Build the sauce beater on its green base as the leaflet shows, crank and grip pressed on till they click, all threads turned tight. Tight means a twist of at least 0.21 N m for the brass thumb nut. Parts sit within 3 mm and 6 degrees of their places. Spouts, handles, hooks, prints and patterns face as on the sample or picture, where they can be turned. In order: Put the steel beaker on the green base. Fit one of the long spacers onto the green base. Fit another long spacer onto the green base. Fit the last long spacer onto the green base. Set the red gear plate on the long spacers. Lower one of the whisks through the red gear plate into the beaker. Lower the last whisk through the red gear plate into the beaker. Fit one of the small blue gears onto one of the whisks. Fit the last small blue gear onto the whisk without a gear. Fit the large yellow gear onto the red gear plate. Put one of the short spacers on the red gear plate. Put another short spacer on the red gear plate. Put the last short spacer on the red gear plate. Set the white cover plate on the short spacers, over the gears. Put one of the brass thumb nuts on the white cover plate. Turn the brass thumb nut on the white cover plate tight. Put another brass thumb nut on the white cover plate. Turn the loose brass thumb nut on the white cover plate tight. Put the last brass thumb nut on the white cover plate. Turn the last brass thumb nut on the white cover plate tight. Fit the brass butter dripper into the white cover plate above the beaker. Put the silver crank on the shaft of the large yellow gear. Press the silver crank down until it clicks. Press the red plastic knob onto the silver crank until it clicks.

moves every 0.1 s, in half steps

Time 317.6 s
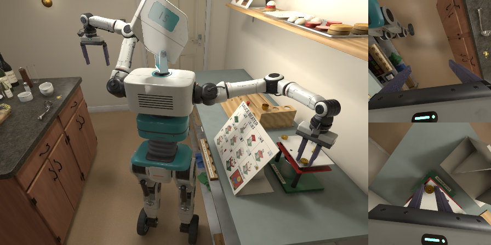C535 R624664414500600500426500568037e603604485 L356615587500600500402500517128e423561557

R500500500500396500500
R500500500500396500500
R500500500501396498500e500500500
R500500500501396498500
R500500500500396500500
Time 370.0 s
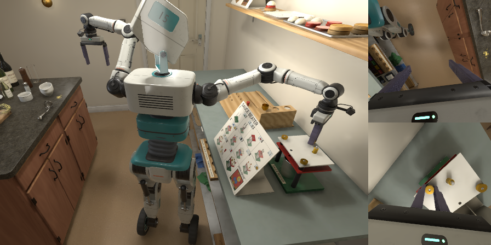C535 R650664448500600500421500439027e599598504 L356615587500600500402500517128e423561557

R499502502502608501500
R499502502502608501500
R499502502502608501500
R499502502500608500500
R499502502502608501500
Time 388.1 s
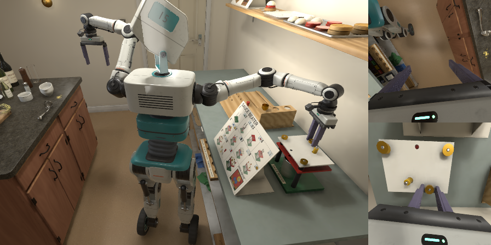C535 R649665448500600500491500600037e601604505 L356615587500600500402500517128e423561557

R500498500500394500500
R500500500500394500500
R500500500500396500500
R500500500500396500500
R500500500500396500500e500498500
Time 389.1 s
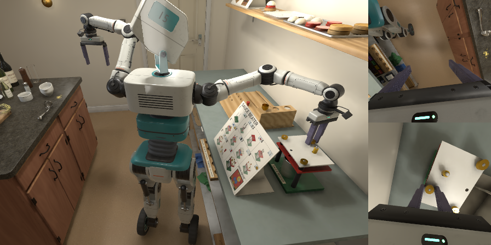C535 R649665448500600500406499467037e600600504 L356615587500600500402500517128e423561557

hold
R500500500
R500500500500500500463
hold
hold
hold
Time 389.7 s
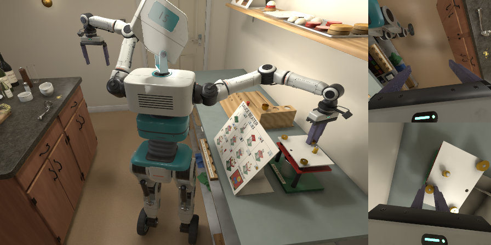C535 R649665448500600500406499466028e600600504 L356615587500600500402500517128e423561557

hold
hold
R500500500500502500500
R500500500500524500500
R500500500500550500500
R500500500500562500500
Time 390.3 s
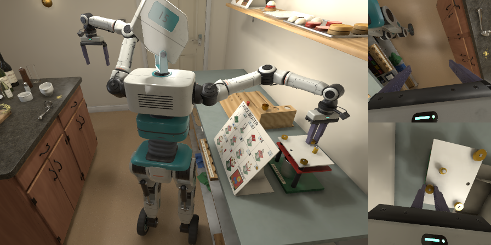C535 R649665448500600500400500491027e600600504 L356615587500600500402500517128e423561557

R500500500500564500500
R500500500500564500500
R500500500500564500500
R500500500500566500500
R498500499500566500500
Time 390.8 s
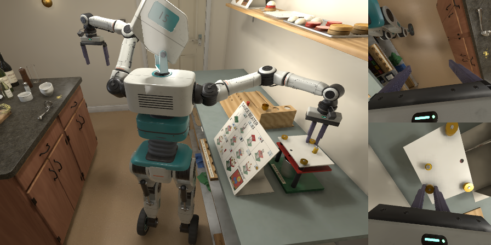C535 R650665448500600500411500545027e600602504 L356615587500600500402500517128e423561557

R498498499500564500500
R498498499500564500500
R498498499500566500500
R498498499500568500500
R498498499500568500500
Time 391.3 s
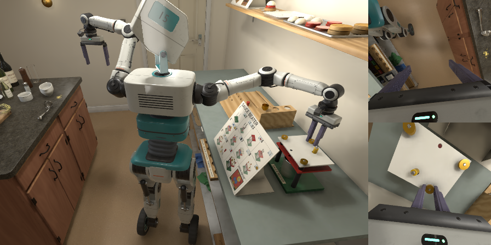C535 R650665448500600500458500591027e600603504 L356615587500600500402500517128e423561557

R497498501500566500500
R497498501499554502500
R500500500500482500500
hold
hold
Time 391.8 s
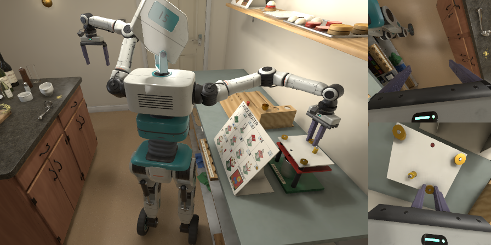C535 R649665448500600500468500595027e600603505 L356615587500600500402500517128e423561557

hold
hold
R502500501500512500500
R502500501500524500500
R500500500500522500500
hold
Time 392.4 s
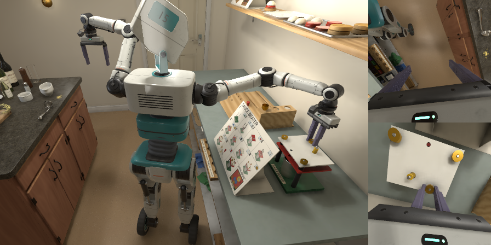C535 R650665448500600500476500597028e601603505 L356615587500600500402500517128e423561557

R498500499500508500500
hold
R500500500500506500512
hold
hold
hold
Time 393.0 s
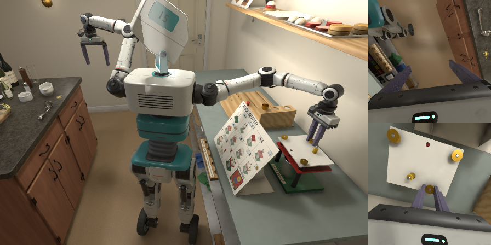C535 R650665448500600500478500598033e600603505 L356615587500600500402500517128e423561557

hold
hold
hold
hold
R500500500500464500500
R500500500500426500500
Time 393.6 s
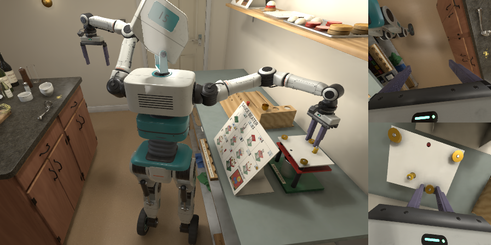C535 R650665448500600500469500595040e600603504 L356615587500600500402500517128e423561557

R500498500500416500500
R500498500500416500500
R499500502500414500500
R499500502500414500500
R500500500501416498500
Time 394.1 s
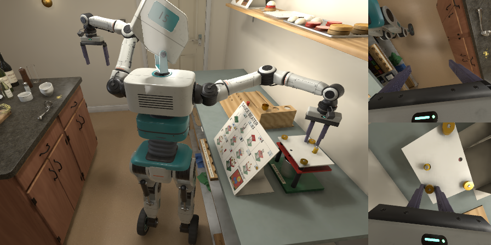C535 R649665448500600500409500542040e600601504 L356615587500600500402500517128e423561557

R501500498501422498500
R500500500500452500500
R500500500500484500500
hold
R500500500500500500500
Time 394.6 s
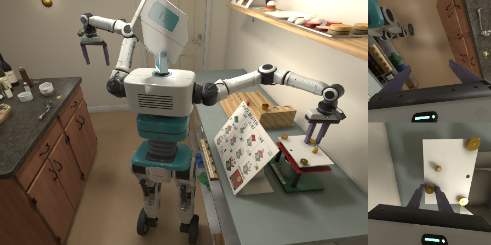C535 R649665448500600501400500506040e600600504 L356615587500600500402500517128e423561557

R500498500
R499484502
R499470504
R496462518497498501500
R491462537494496500500
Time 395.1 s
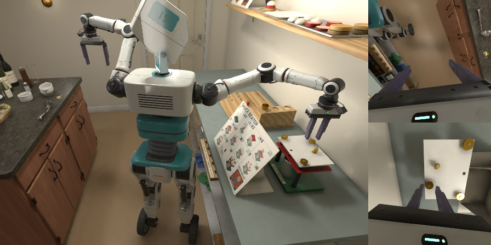C535 R649658450500600499400500504040e599598505 L356615587500600500402500517128e423561557

R483474564489492500500
R476490585487488502500e460506598
R474502595485488501500e452516604
R474508597485488501500e445520599
R472508596487486500500e440524591
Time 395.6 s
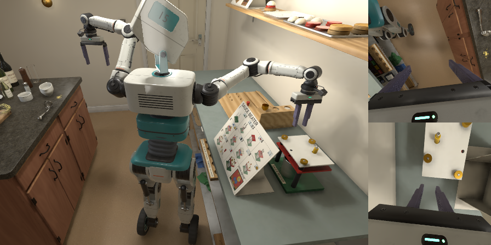C535 R642657475502599486400501493040e587600531 L356615587500600500402500517128e423561557

R472508596487486500500e437526581
R474508597485488499500
R476506597485488499500
R476506597487488500500
R474508595487488500500
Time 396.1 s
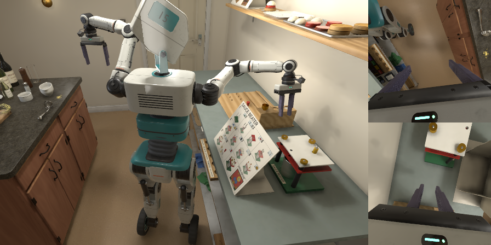C535 R635659502506596473402501481040e567608552 L356615587500600500402500517128e423561557

R474508595485488499500
R476506597486488497500
R476504597486486497500
R476506597488486498500
R477506594489488496500
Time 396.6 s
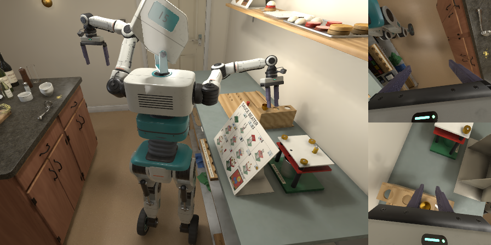C535 R628661529513591461405500469040e548617561 L356615587500600500402500517128e423561557

R479506588489488496500
R485504567491492497500
R491502543494496498500
R497502520
hold
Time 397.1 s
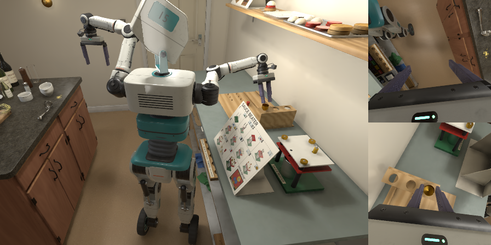C535 R625661542517588456407500464040e541621562 L356615587500600500402500517128e423561557

hold
R500500500500498500517
hold
R500500500500500500500
hold
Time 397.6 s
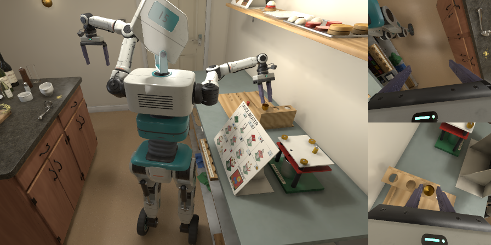C535 R625661542518588456407500463045e541621562 L356615587500600500402500517128e423561557

R500500500
hold
R500504500
R500512500
R501522498
R501532498
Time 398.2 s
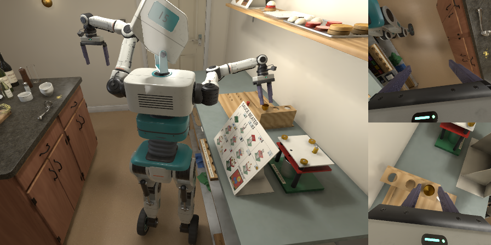C535 R625664542517588456407500463057e541622562 L356615587500600500402500517128e423561557

R500534500
R500526500
R500516500
hold
hold
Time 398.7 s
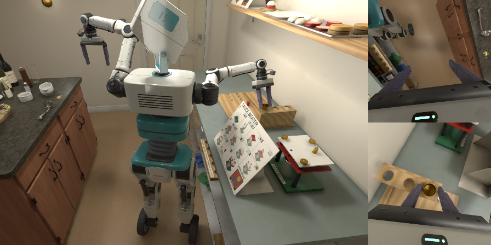C535 R625670542517588456407500463057e540625562 L356615587500600500402500517128e423561557

hold
hold
R500500500500500500460
R500500500500500500460
R500500500500500500460
hold
R500500500500500500460
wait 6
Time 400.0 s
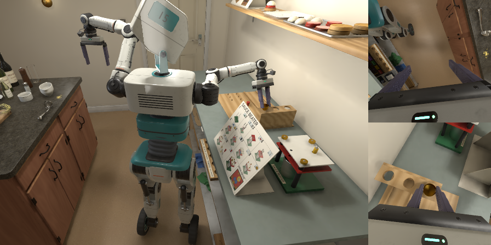C535 R625670542517588456407500463040e540625562 L356615587500600500402500517128e423561557

R500484500
R500462500
R500436500
R499418497
R498424482
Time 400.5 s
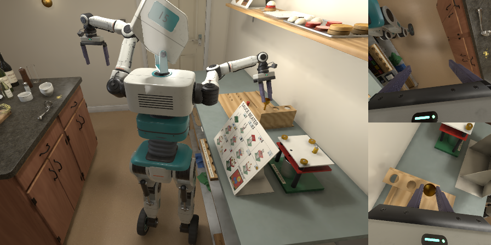C535 R625657542517588456407500463040e542618562 L356615587500600500402500517128e423561557

R499444461500502500500
R497466433500504500500
R495480409499506502500
R493484400499506502500
R494484398498506499500e517486495
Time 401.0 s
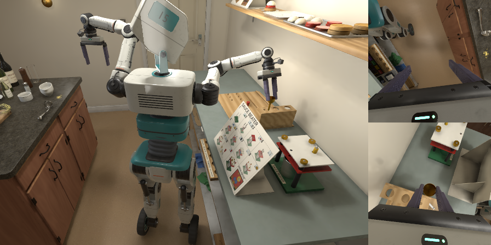C535 R624647522515589456406500467040e544613562 L356615587500600500402500517128e423561557

R493484395498508499500e519484494
R492484397498508499500e529486491
R493484395498506499500e532480488
R495484396498506499500e537480486
R492482397500506500500
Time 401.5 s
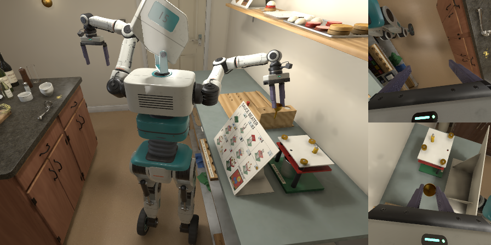C535 R622643493513588455404500473040e552608559 L356615587500600500402500517128e423561557

R492482397500506500500
R492484397498508499500
R494484398498508499500
R495486396498506499500
R495490396498506499500
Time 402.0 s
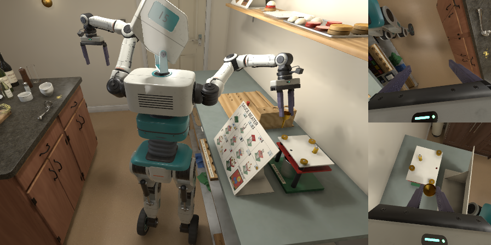C535 R620639464510589455402500479040e567600550 L356615587500600500402500517128e423561557

R495504402498506499500
R494518415498504499500
R496524441498504499500
R497522467
R500514487
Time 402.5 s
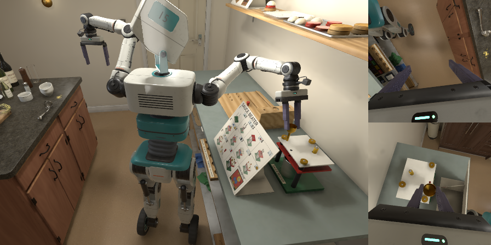C535 R619643444508588454401500483040e578597541 L356615587500600500402500517128e423561557

R499506496
hold
hold
hold
R502502488
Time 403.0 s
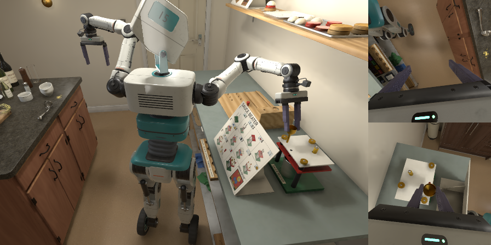C535 R619644444508588453401500483040e578597540 L356615587500600500402500517128e423561557

R505504474
R506506460
R506506453
R507510464500500500500
R503514480
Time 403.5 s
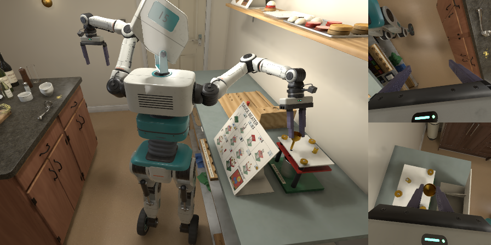C535 R620646434508588454401500483040e584595533 L356615587500600500402500517128e423561557

R500512494
R500510500
hold
hold
hold
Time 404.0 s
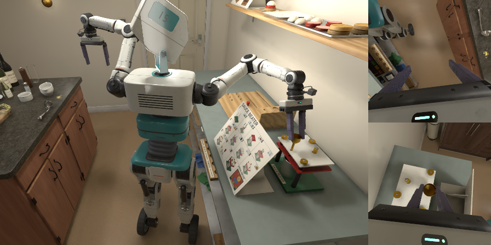C535 R620648433508588454401500483040e584596533 L356615587500600500402500517128e423561557

R500514500
R500528500
R498532499
R500530500
R500528500
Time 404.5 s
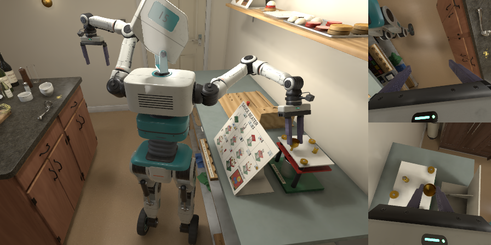C535 R620655433508588454401500483040e585597533 L356615587500600500402500517128e423561557

R500526500
R500524500
R500518500
R500510500
hold
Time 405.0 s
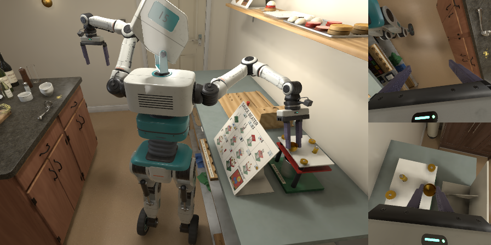C535 R620660433508588453401500483040e585599533 L356615587500600500402500517128e423561557

hold
R499500502500500500513
hold
hold
hold
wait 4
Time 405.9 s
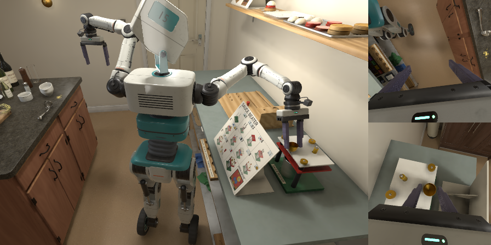C535 R620660433508588453401500483053e585599534 L356615587500600500402500517128e423561557

R501484498
R501464498
R500452500
R501450504
R496472522504502501500
